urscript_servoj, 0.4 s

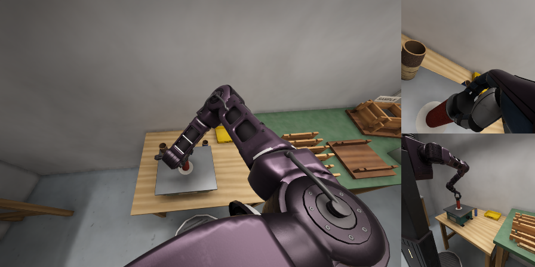R joints 82 16 -132 105 -137 81 -30, 439 -85 310, 0 1 -100, 77 -64 -1, 34, tips 12 17 104, 19 64 105, 3 62 105, -11 58 103, -23 59 92. Torso joints 916. Base. Head -25 53. Camera 117 -33 929, 54 -25 -80, -42 -91 0
servoj([1.4229, 0.2865, -2.3084, 1.8309, -2.3960, 1.4118, -0.5230])
rq_move(148)
set_thumb([0.012, 0.017, 0.104])
set_index([0.019, 0.064, 0.105])
set_middle([0.003, 0.062, 0.105])
set_ring([-0.011, 0.058, 0.103])
set_little([-0.023, 0.059, 0.092])
set_torso([0.916])
set_base([0.000, 0.000, 0.0000])
set_head([-0.4340, 0.9292])

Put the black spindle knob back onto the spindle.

servoj([1.4603, 0.0817, -2.3420, 1.4527, -1.6781, 1.4238, -0.0791])
rq_move(197)
set_thumb([0.016, 0.045, 0.095])
set_index([0.017, 0.045, 0.100])
set_middle([0.004, 0.054, 0.103])
set_base([0.000, 0.000, -0.0001])
set_head([-0.4330, 0.9288])
